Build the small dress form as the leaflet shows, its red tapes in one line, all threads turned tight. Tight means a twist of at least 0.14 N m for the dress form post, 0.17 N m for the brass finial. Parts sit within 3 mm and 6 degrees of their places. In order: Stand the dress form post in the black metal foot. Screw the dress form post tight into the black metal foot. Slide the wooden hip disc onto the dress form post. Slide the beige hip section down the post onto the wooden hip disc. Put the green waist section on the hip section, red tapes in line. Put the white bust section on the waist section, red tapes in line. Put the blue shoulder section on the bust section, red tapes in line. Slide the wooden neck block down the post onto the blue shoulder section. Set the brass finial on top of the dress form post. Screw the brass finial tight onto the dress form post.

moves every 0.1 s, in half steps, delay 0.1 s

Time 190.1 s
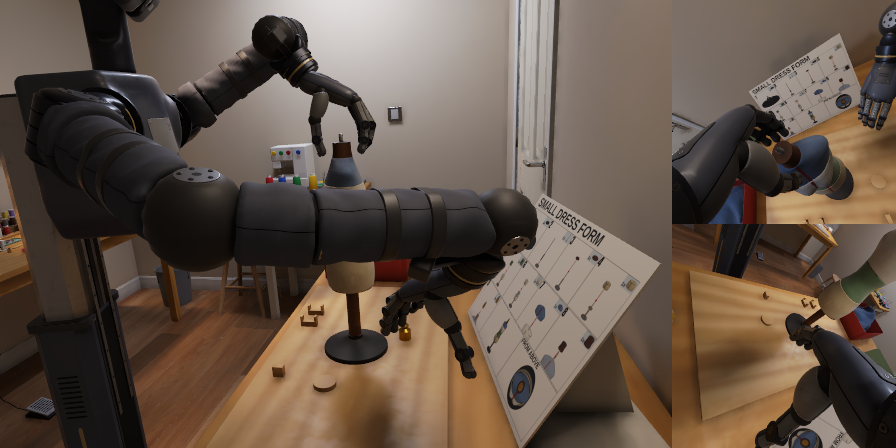C514 R524581388500600501442500582096t515474615i521620615m504621617r488621613l472614595e467522352 L501517452500599489400500503054t515488624i521419625m504419625r487418622l472417609e475461539

L500462500500508500500
L502434504500516500500
L509446524503530500500
L520482550503544500500
L529532569503550500500
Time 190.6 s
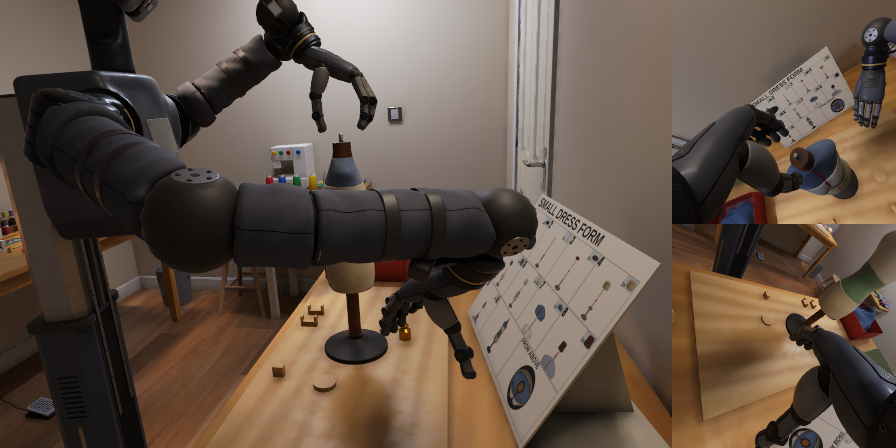C514 R524581388500600501442500582096t515474615i521620615m504621617r488621613l472614595e467522352 L503506455498600491402500521054t515488624i521419625m504419625r487418622l472416609e472459544

L533574577503550500500e494576595
L532596571503550500500e488580586
L530602560502550497500
L531608538502548497500
L536612515504548498500
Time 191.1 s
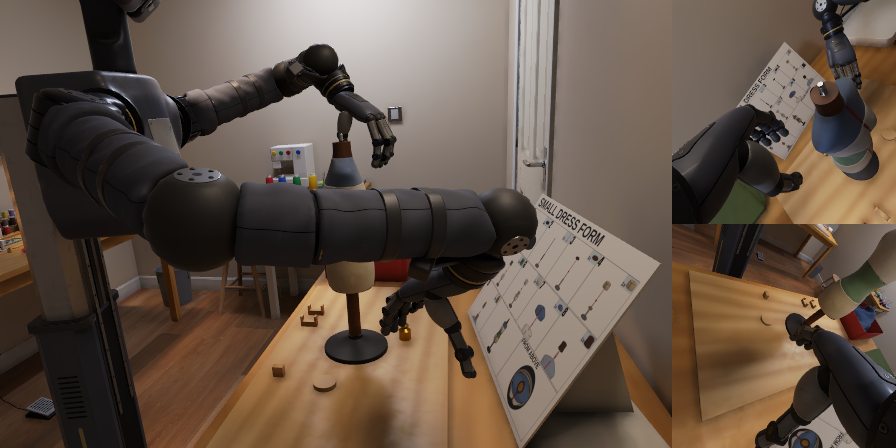C514 R524581389500600501442500582096t515474615i521620615m504621617r488621613l472614595e467522352 L512532474496600495426500567054t515488624i521419625m504419625r487418622l472416609e470484569

L537614488502550497500
L535612466502550497500e534568461
L532610454502550497500e538568446
L531608448501550496500e535576436
L529610452501550496500
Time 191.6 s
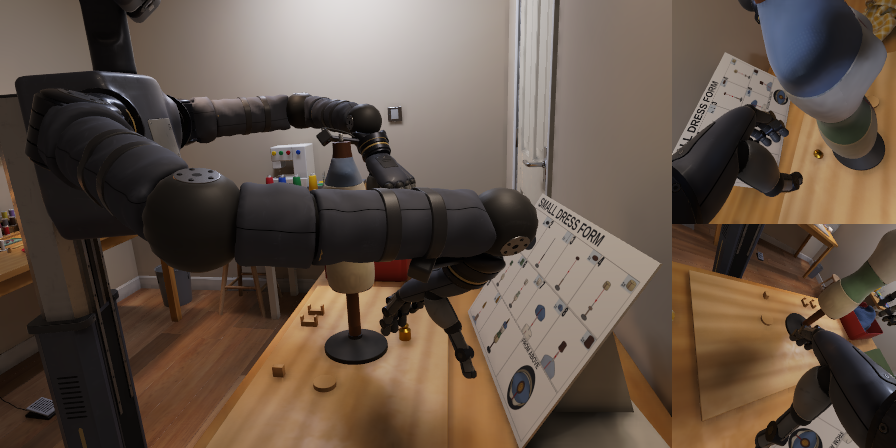C514 R524581388500600501442500582096t515474615i521620615m504621617r488621613l472614595e467522352 L522563465496600499465500594054t515488624i521419625m504419625r487418622l472416609e479505558

L524612461501548496500
L516610472499546494500
L510602483499544494500
L506586492501536496500e498556449
L501566498500526497500e498536463
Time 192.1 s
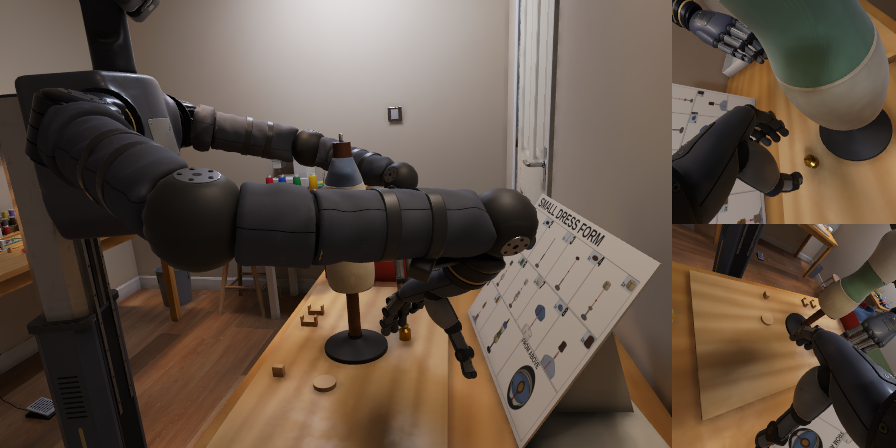C514 R524581388500600501442500582096t515474615i521620615m504621617r488621613l472614595e467522352 L526590458499600500503500600054t515488624i521419625m504419625r487418622l472416609e481524543

L499536502500514497500
hold
hold
hold
hold
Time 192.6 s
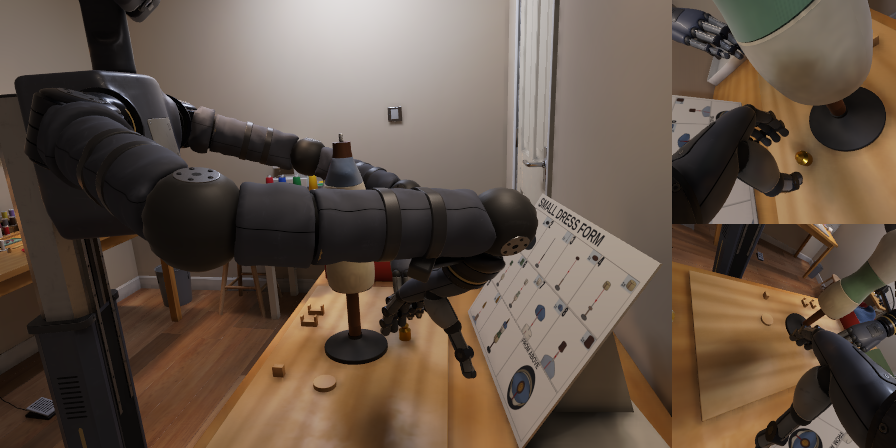C514 R524581389500600501442500582096t515474615i521620615m504621617r488621613l472614595e467522352 L526597458500600500512500599054t515488624i521419625m504419625r487418622l472416609e481529538

hold
Lt500501500i500499500m500499500
Lt500506501i500493501m501496501r500506498l500501500
Lt500514501i501487501m501488501r501524488l502517498
Lt500520499i502480499m502480500r502540465l506539484
Lt500518498i502483498m502480499r503532452l506541463
Lr502515463l503523457
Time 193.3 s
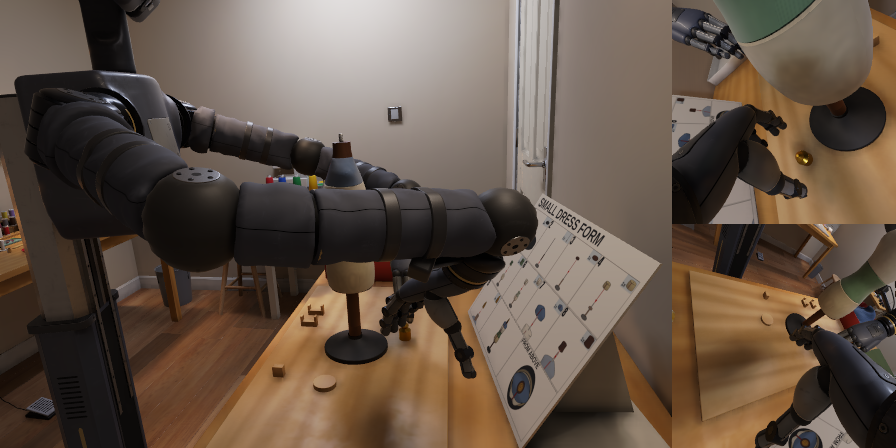C514 R524581388500600501442500582096t515474615i521620615m504621617r488621613l472614595e467522352 L526597458500600500512500599088t515505625i523400626m505403626r489454597l477448600e481529538

Ll501506472
Ll500499487
Lr500499496l501500495
Lr500499496l500500497
hold
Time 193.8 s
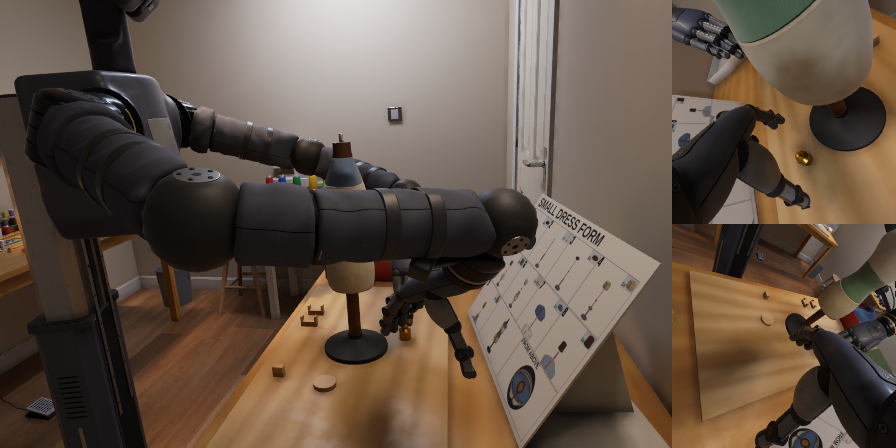C514 R524581388500600501442500582096t515474615i521620615m504621617r488621613l472614595e467522352 L526597458500600500512500599096t515512623i523394624m506394625r490460567l479461560e481529538

hold
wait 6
L500520500t500490502i500507501m500505500
L501540498t500483502i500514501m500512500
L501548498t500484501i500513500m500512500
L500546500t500489500i500511500m500512500
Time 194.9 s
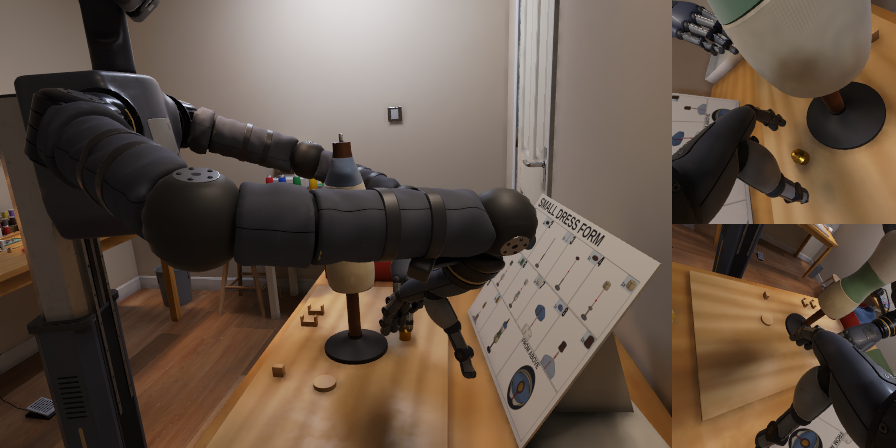C514 R524581388500600501442500582096t515474615i521620615m504621617r488621613l472614595e467522352 L527602458500600500512500599081t515500625i523406626m506403625r490460566l478461560e480533535

L499540502t500490500i500512500m500512500
L498530499t500488500i500513500m500512500
L498516499t500495500i500510500m500512500
Lt500497500m500505500
Lt500498500m500504500
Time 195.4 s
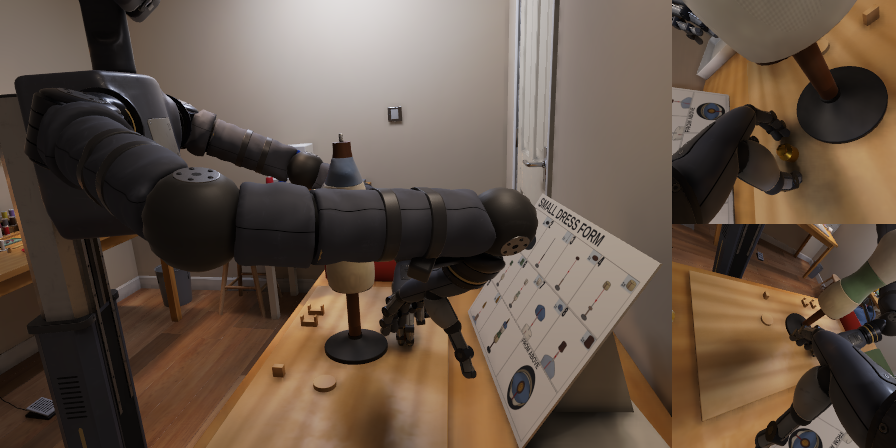C514 R524581388500600501442500582096t515474615i521620615m504621617r488621613l472614595e467522352 L526611458500600500512500599049t515486625i523423625m506421625r490460566l478461560e478537533

Lt500497500
Lt500497499i500503499m500503499r500500499l500500499
Lt500494500i500508500m500507500r499500500
Lt500488500i500511500m500512500
Lt500489500i500511500m500511500
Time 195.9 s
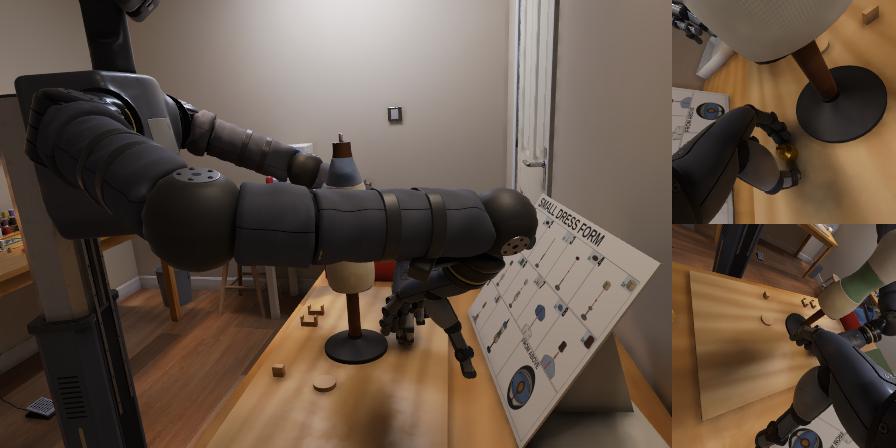C514 R524581388500600501442500582096t515474615i521620615m504621617r488621613l472614595e467522352 L526610458500600500512500599037t515480624i523429625m506427625r490460566l478461559e479537533

Lt500489500i500505500m500507500
Lt500496500i500505500m500505500r501500500l501500500
Lt500501500i500501500m500501500
Lt501496498i500503499m500502499r500500499
Lt501489496i499505498m500504498r500500497l500500498
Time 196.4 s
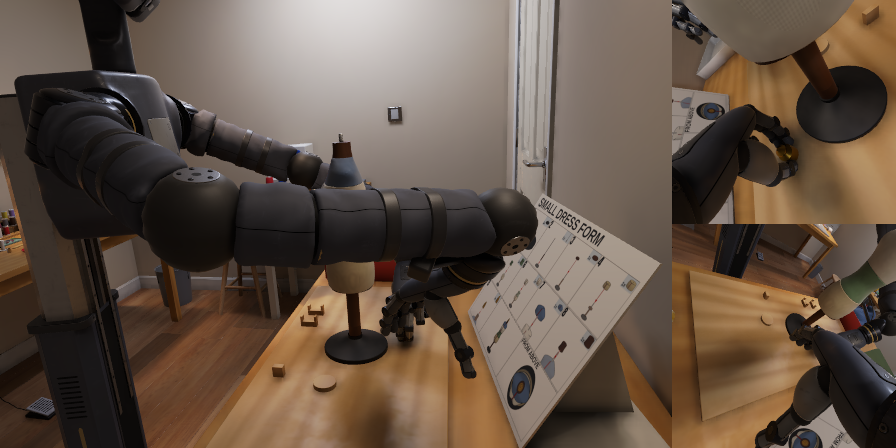C514 R524581388500600501442500582096t515474615i521620615m504621617r488621613l472614595e467522352 L526610458500600500512500599020t515472625i524437626m506437626r490460566l479461559e479537533

Lt501486496i499506498m500505498l501500497
Lr500500497
Lt501487497i499507498m500506498r500500497l501499497
Lr500500497
Lr500500497l500500498
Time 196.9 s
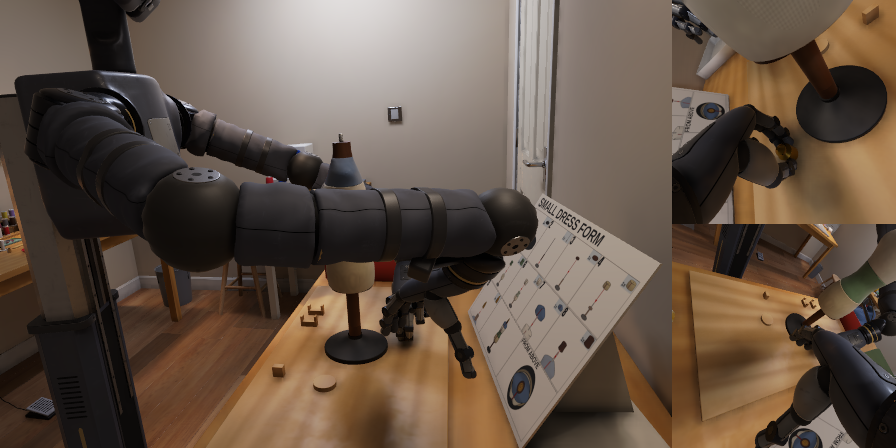C514 R524581388500600501442500582096t515474615i521620615m504621617r488621613l472614595e467522352 L526610458500600500512500599017t515469624i524437625m507437625r490460562l479461556e479537533

Lr500500497l500500498
hold
Rt500501501i501498502m500499501r500498500
Rt503505504i502494505m501496503r499476505l499497502 Lr500499498l500499498
Rt502509506i502490507m501491506r500438493l502465512
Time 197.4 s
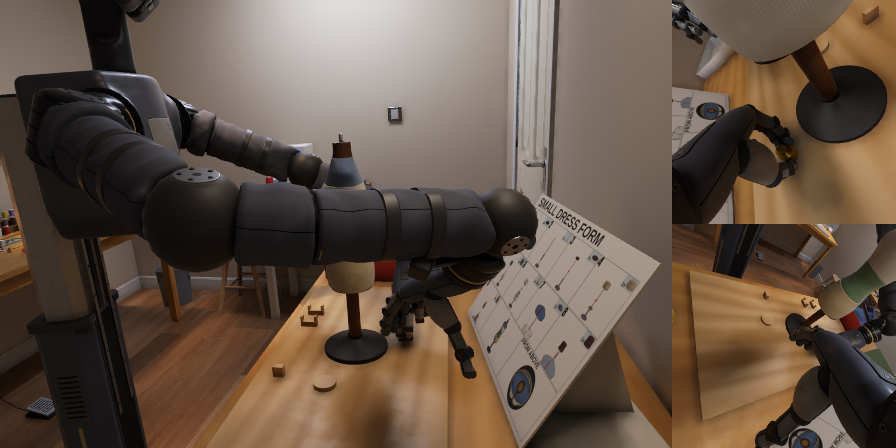C514 R524581388500600501442500582096t516475616i522618617m504619618r487614615l472613596e467522352 L526610458500600500512500599017t515469624i524437625m507437625r490460558l479460552e479537533

Rt499512507i502489507m502488507r502428466l506433495
Rt500509504i501491504m501490505r503450450l507434463 Lt502487496r499499499l500499499
Rt499505502r502482466l503465456
Rl502493471
Rr500500498l501500493 Lr500498499
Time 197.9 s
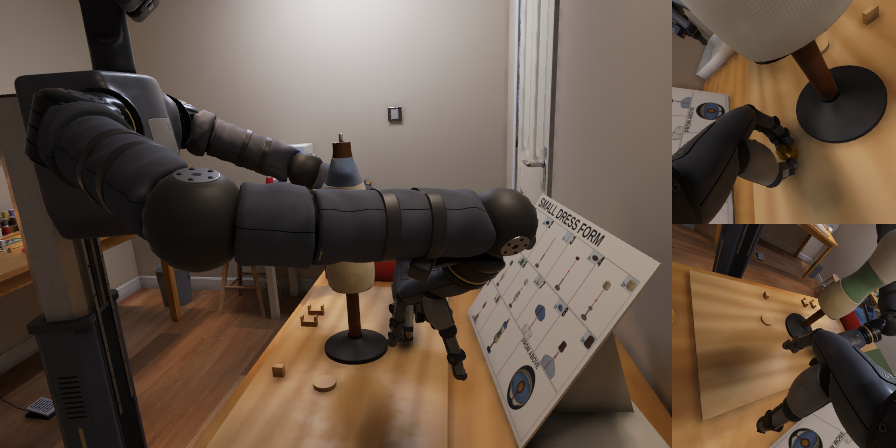C514 R524581388500600501442500582096t516487623i523602626m506607625r490540571l478539564e467522352 L526610458500600500512500599017t515469624i524437625m507437625r490458556l478459551e479537533

Rr500500495l501500496
Rr500501496l500500498
Rr500500498
Rr500500499l500500499
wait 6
R493510530496518509500t499509502i500499500m500496501 L500472500
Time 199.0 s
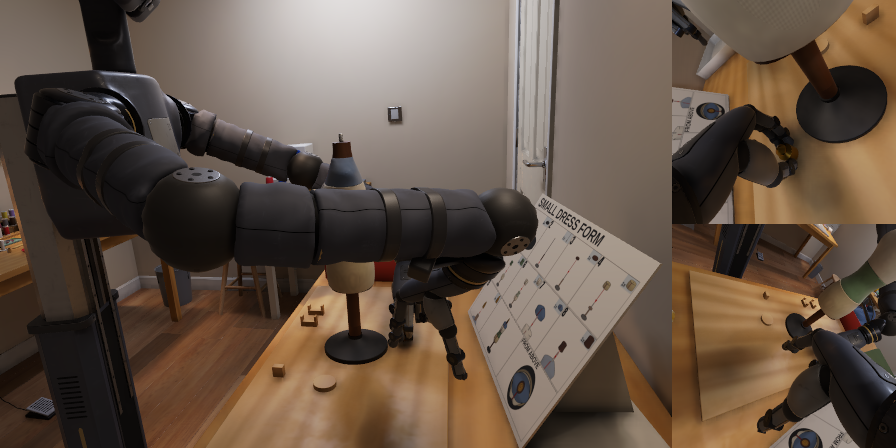C514 R524581388500600501442500582096t516488623i523602626m506607625r490540566l479539559e467522352 L526610458500600500512500599017t515469624i524437625m507437625r490457556l478459551e479537533

R486520559491536518500t499517502i500491500m500487501 L500444500e510466523
R481526578491546526500m500488500e508514513 L500418503500490500500e514448538
R480530587492554531500t500504500i501494499m500489500e506518515 L500402507500480500500e510440550
R478530586496558532500t500502500i501500499m500496500e500524510 L496392515500472500500e506432559
R479528579500560530500i500498500m500496500e492524501 L493390522499464502500e499426564
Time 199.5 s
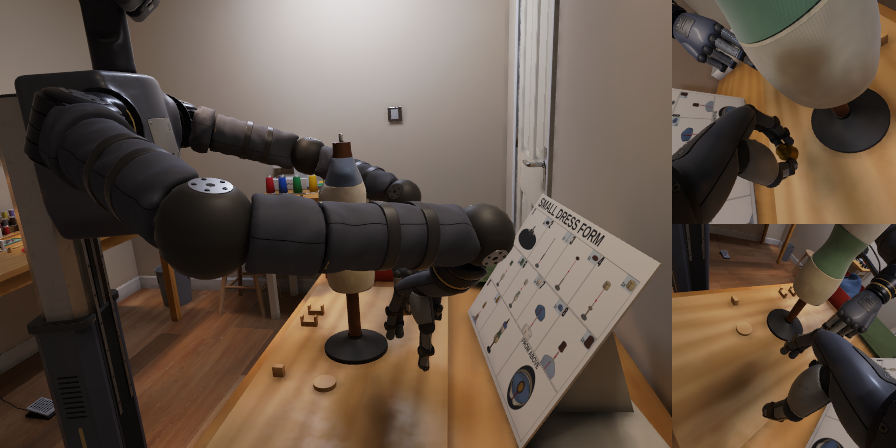C514 R519588407477597498479497598075t515502625i524592626m506592626r490540566l479539559e468527356 L526591459501600500502500600017t515469624i524437625m507437625r490457556l478459551e481523544

R479528572504560528500t500504500i500501500m500499500r500500499 L491392528499460502500e491422568
R479528569507562528500t500501500i500498500m500498500r500500499 L490396537500460500500e486426562
R480526567510562527500t500501500i500499500 L488398546500460500500e479428562
R479526564512560524500t500506500i500497500m500496499r500500498l500500498 L486400552499460502500e473428562
R479528562514558521500t500499500i500501500m500499500r500500501l500500501 L487404555500460503500e467432558
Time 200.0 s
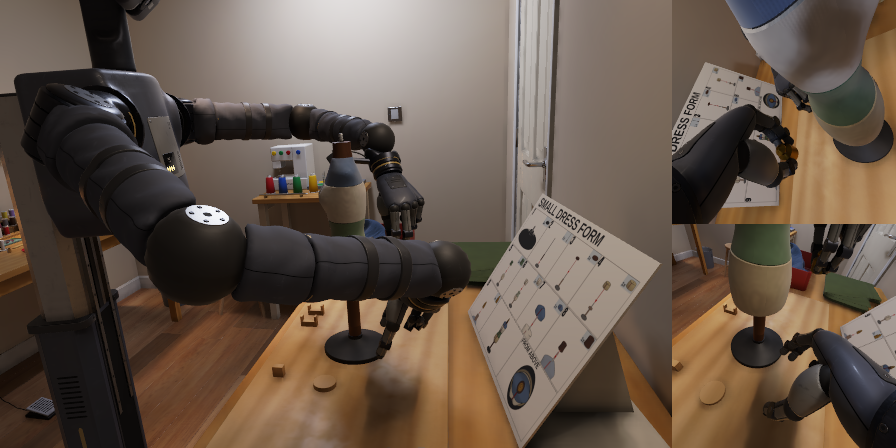C514 R514594426458589519531494595070t515505625i524590626m506590626r490540566l479539559e464532354 L524564468501600500469500595017t515469624i524437625m507437625r490457556l478459551e478506559

R480524557514554518500t500504500i500498500m500498500r500501500l501500500 L488402553500460503500e465436551
R481520548514544515500t500497499i500500499m500502500r500500501l500500501 L487400550500460500500e463438542
R484518541513534510500i500499500 L489398544500460500500e466438532
R483524532506518505500t500497500 L494396528500460503500e477436510
R484530525502506501500 L501392508500462503500e490434490
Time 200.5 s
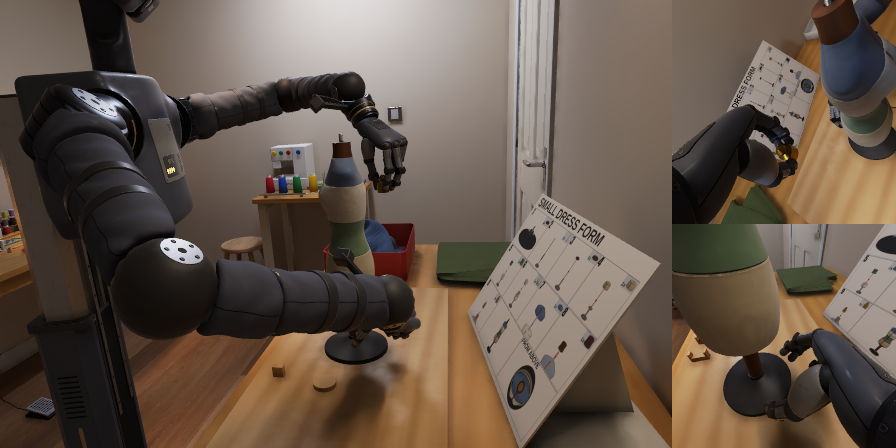C514 R508601443460577550572492569069t515505624i524589625m506589625r490540566l478539559e456539352 L521534483501600500432501573017t515469624i524437625m507437625r490457556l478459551e467485573

R486530519 L508394479502462501500e504430465
R489524512 L513400455500460500500
R494514505 L511410436500460500500
L502422424502460501500
L474442418500460500500
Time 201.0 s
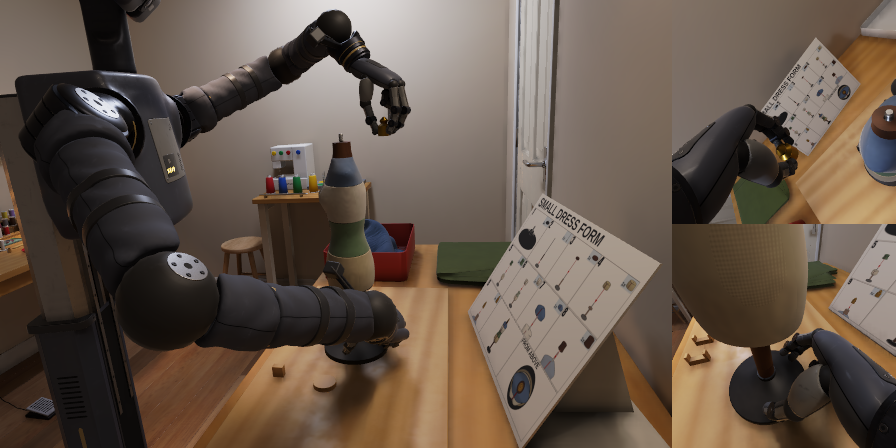C514 R505607447460577551573492568070t515505625i524589626m506590625r490540566l478539559e456542354 L523507473500600500410500543017t515469624i524437625m507437625r490457556l478459551e471466556

L445466419501462498500e499434414
L429490432501464498500t501488497i499508498m499507497e491442426
L424508448500466500500e491458438
L435516464500472500500e491472451
L451514476500480500500e493480462
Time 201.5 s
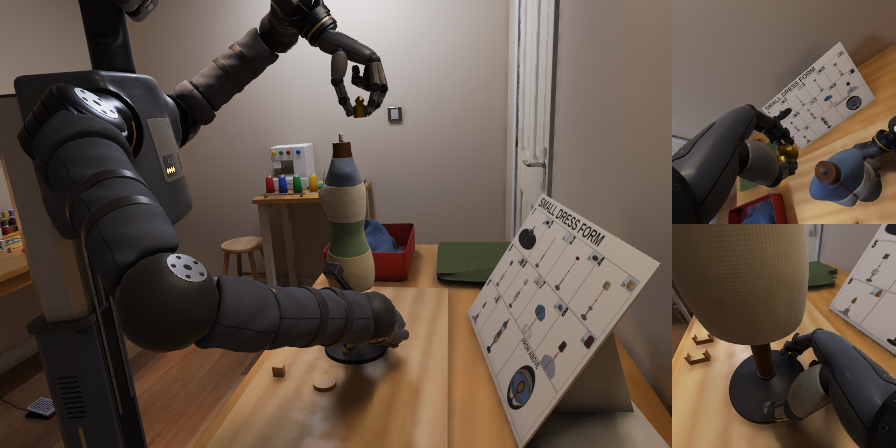C514 R505607447460577551572492568070t515505625i524589626m506590625r490540566l478539559e456542354 L508502456500600500401500513017t515470624i524438625m506438625r490457556l478459551e470454539

L472508487499490502500e497490480
L491502496
hold
hold
R500502500
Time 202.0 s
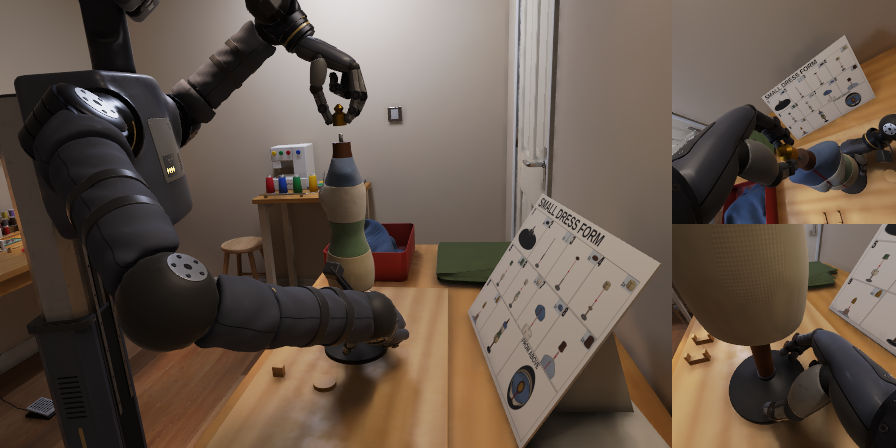C514 R505607447460577551572492568070t515505625i524589626m506590625r490540566l478539559e456542354 L501504452500600500400500503017t515470624i524438625m506438625r490457556l478459551e469451534

R500508500
R500510500
R497510500 Lt501487496m500505498
R497510500
hold
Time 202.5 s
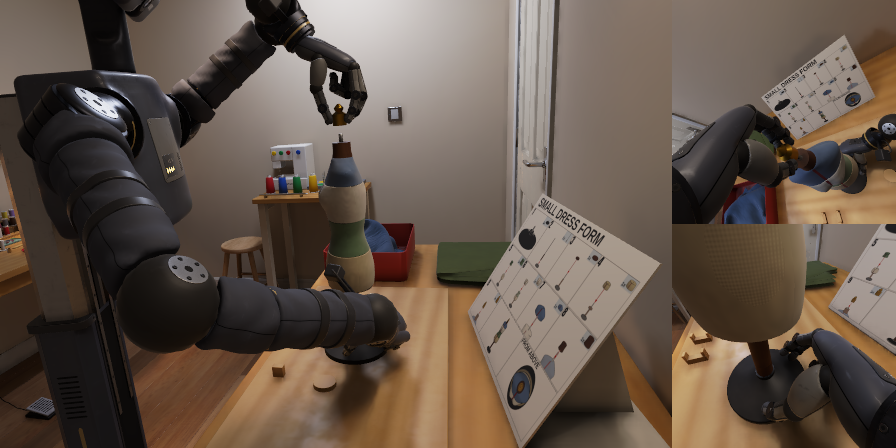C514 R506608447460577551572492568070t516504625i524589626m506590625r490540566l478539559e456543354 L501504452500600500400500504017t515470624i524438625m506438625r490457556l478459551e469451534

hold
R497512500t497500500 L502502501
R496514502m500500501 L502506501
R494516501 L502510501
Rt496501500m499500501 L502512501
L503512500
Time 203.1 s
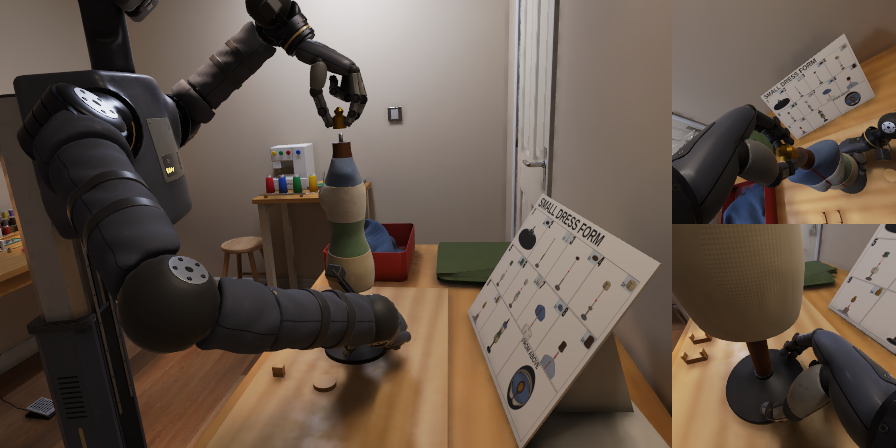C514 R506608447460576551573492568071t518503625i524589626m507589625r490540566l478539559e456543354 L501506452500600500400500504017t515470624i524438625m506438625r490457556l478459551e470452534

Rt494502500 L503510500
R494516501t494502499m498501501 L502510501
L502512501
Rt493503499 L502512501
R494516501m497501501 L503510500
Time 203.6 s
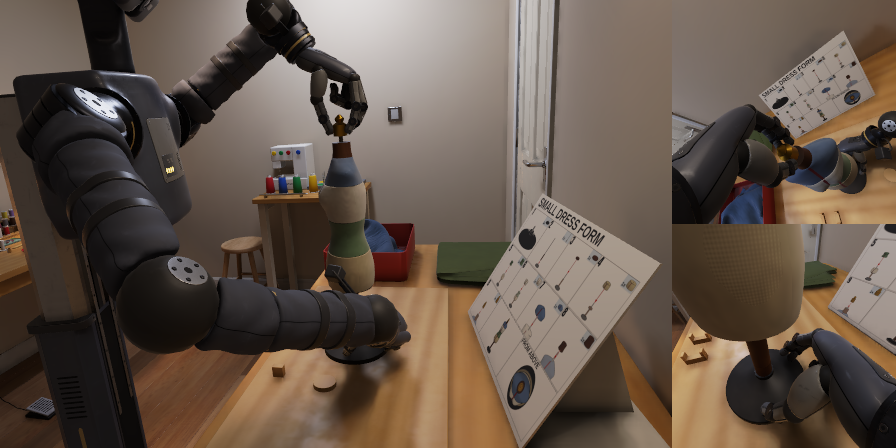C514 R506608447461576551573492568071t517503624i524589626m507589625r490540566l478539559e456543354 L501509452500600500400500504017t515470624i524438625m506438625r490457556l478459551e470453534

Rt492503500 L503508500
hold
Rt492504500
hold
Rt492504500
hold
Rt491504500 L503500502
Rt491505500 L506502502
hold
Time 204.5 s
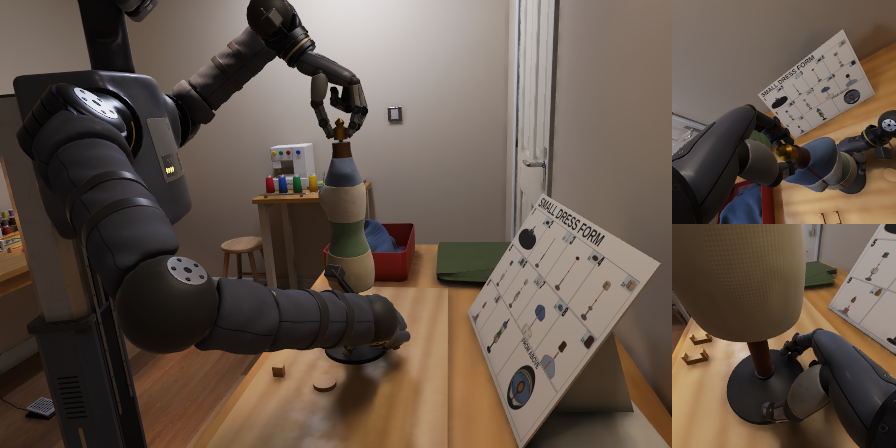C514 R506608447461576551573492568071t516504624i524589626m506589625r490540566l478539559e456543354 L501510452500600500400500504017t515470624i524438625m506438625r490457556l478459551e471454534

hold
Rt491505500 L502500501500542500500
Rm498501500 L500500503500584500500e509542574
Rt490504499 L502500507499598502500t500489497m500504498
R497516500t494502500i500501500m499500500 L502500504499600502500t500490497
Rt498506500i500499500m500498500r500500499l501500499 L504500501500598500500t499491497
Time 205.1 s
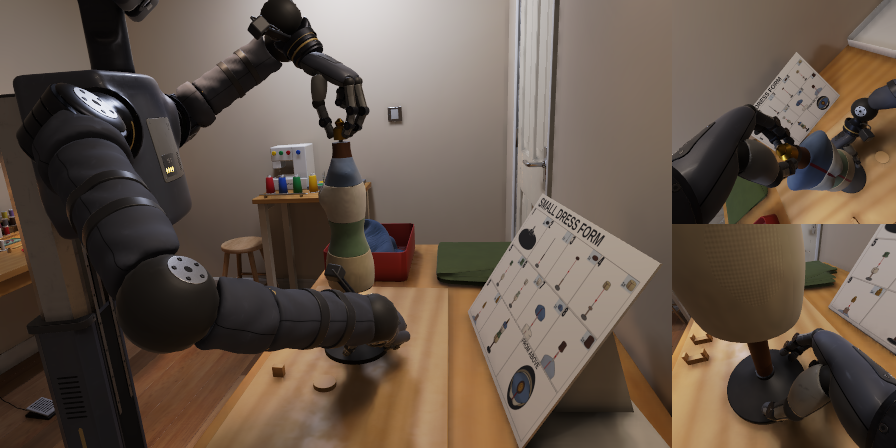C514 R506608447460576551573492568070t516504625i524589626m506589625r490540566l478539559e456543354 L501510453500600500414500551016t516469624i524437626m506438625r490457556l478459551e473462546

Rt499509500i500496500m500496500r500500497l501500497 L504500501500596500500t499492498
Rt499509500 L503500502499596502500m500504499
Rt498508500r500500497l501500497 L503500502499596502500e527562480
R496516502t498506500m499496500r500500497 L504500501500596500500
Rt497505500i500501500m499497500l500500498 L504500501500598500500
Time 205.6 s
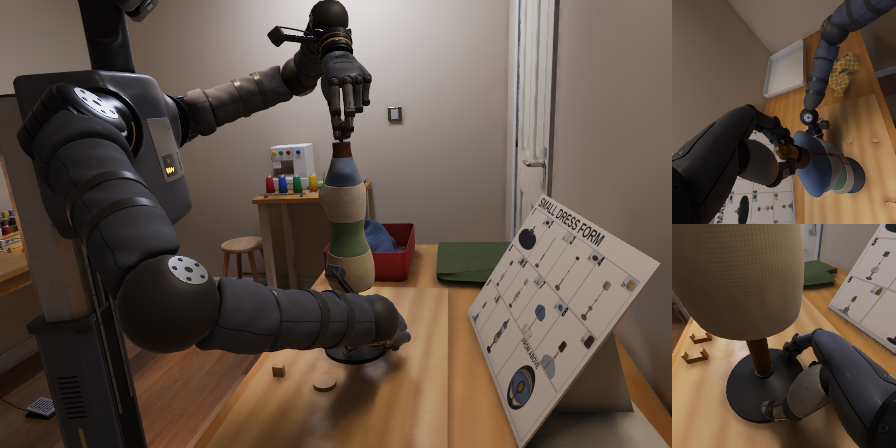C514 R506608446460576551572492569068t518504625i524586626m508590625r490540563l479539556e456543354 L501510453500600500489500599016t516469624i524438626m506438625r490457556l478459551e480481550

Rt497504500i500502500m499498500r500501498l500501499 L504500501500600500500
Rt497503500r500501499 L504500501500602500500e521514411
Ri500502500r500501501l500500501 L504500501500602500500
R494516501t497503500m498499501r500500502l500500502 L504500501500598500500e506480402
R494518501t497502500r500500502 L504500501500566500500e498472436
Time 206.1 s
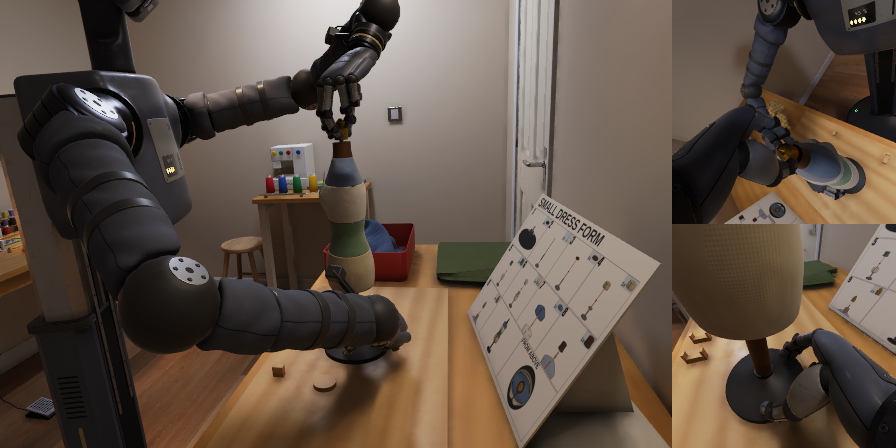C514 R506608447460576551572492569070t519504624i524588626m508589625r490541561l479540555e456544355 L502510452499600500581501559016t516469624i524438626m506438625r490457556l478459551e486488524

Rr500500502l500500502
R493518502500500500500 L503500502501504498500
Rr500500501
Rt496502500r500500501
Rm498500500l501500501 Lt498493498i498506498m500503499
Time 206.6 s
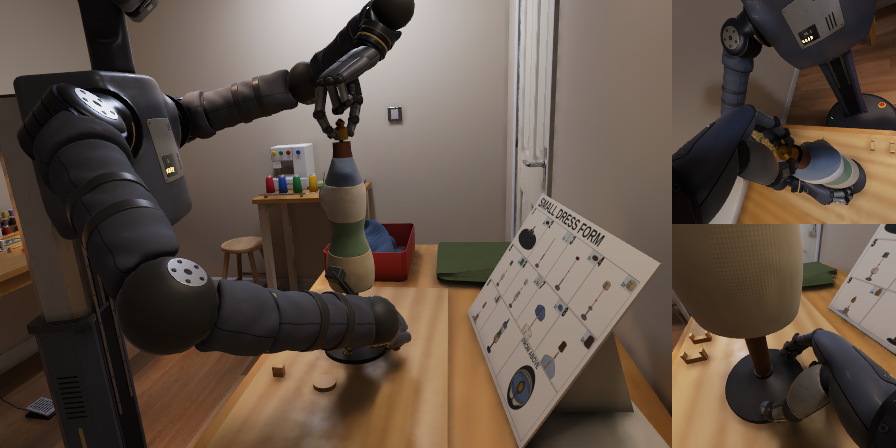C514 R506608447461576551572491569070t519503624i524588626m508589625r490541564l478540557e456544355 L502510452500600500591500542016t516469624i524438626m506438625r490457556l478459551e486486520

L503500502500502500500t499497499i499503499m500501499
L504500501500504500500t500501500i500499500m500499500
L504500501500506500500t500502500i501498500m500498500
Rr500500501 L504500501500508500500t500503500i500497500m500497500e498488493
L503502500500508500500t500504500i500497500m500496500e496484495
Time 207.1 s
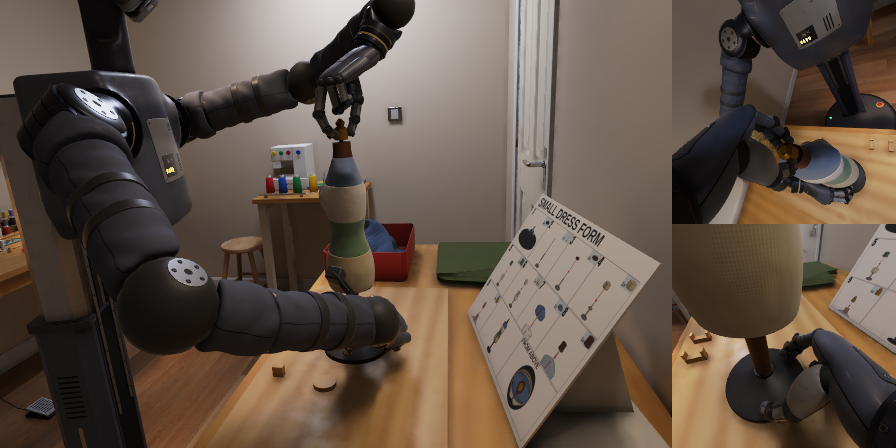C514 R506608446460576551572492569070t519504624i524588626m508590625r490541564l479540558e456544355 L502510452500600500592500538020t516471624i524435626m506436625r490457556l478459551e485485519

L502502501500506500500t500505500i499495500m500495500r500502504l500501501e498488496
R493516502 L502502501500498500500l500502505e499494504
L502500501500484500500i500498500r500502507l500501504e501496516
L503500502500450500500l501501506
L502502504500414500500r500500504
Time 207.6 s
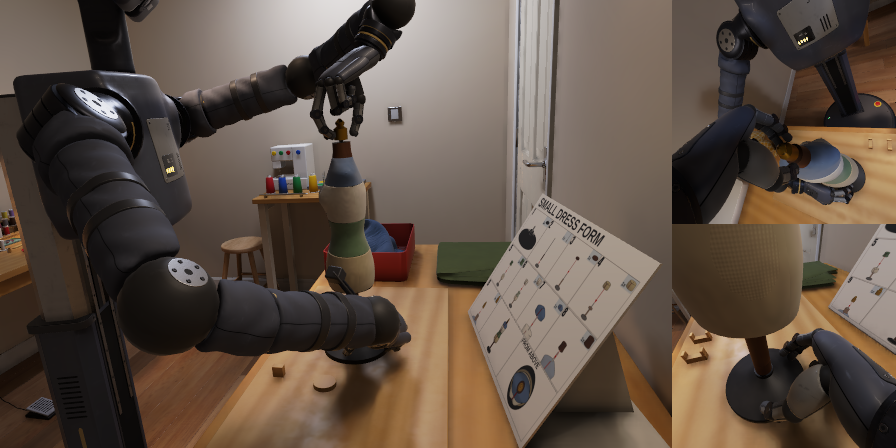C514 R506608447460576551572492569070t519504624i524588626m508590625r490541565l479540558e456544355 L502510452500600500591500540031t515476624i524430626m506430625r490459560l478460554e485483521

L501500506497396500500r500500502l501501504
L499500504497392500500r500500502l500500502
L499500502498392499500e467460588
L500500500500394500500r500500501
L500500500497400500500
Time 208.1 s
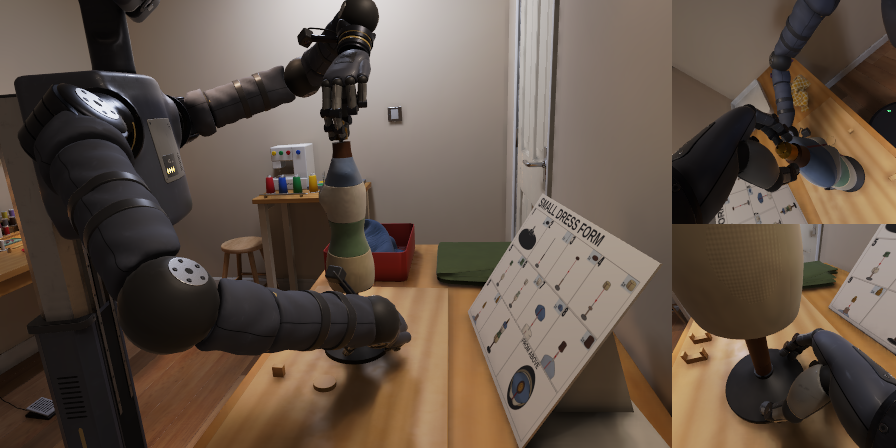C514 R506608447460576551572492569070t519503624i524588626m508589624r490541565l479540558e456544355 L502510453501600501512499599031t515476624i524430626m506430625r490459565l479461559e478476549

L500500500497406500500e454420525
L500500500498408499500
L500500497500408500500
L500500497499408502500
L502500497499402502500e459416434
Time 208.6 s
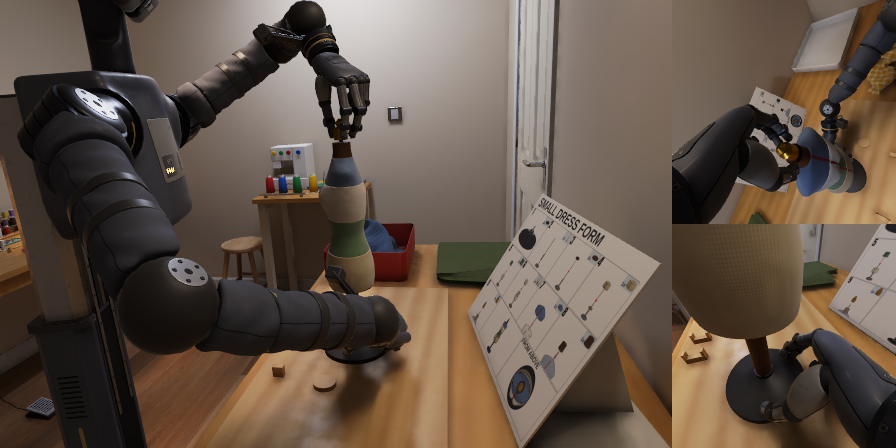C514 R506608447460576551572492569070t519504624i524588626m508589624r490541565l479540558e456544355 L501510453500600501437500577031t515476624i524430626m506430625r490459566l478461559e468457550

L504500498500398500500
L501500498500394500500e462434397
L502500497500392500500
L502500497500392500500
L502502497500392500500e515516404
